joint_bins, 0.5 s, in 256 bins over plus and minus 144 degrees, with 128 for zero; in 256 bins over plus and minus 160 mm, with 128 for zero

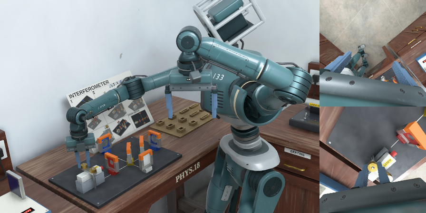R joints 76 15 -77 47 -106 88 129, 614 -153 957, 0 0 -100, -99 13 0, 24. L joints 160 61 -127 94 -58 115 -89, 360 378 1329, 0 1 -100, 89 -46 0, 110. Torso joints 476. Base. Camera 794 1427 1824, -29 -88 -38, -94 33 -7

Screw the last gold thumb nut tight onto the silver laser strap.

128 128 128 128 128 128 128 101 128 128 128 128 128 128 128 255 128 128 128 128
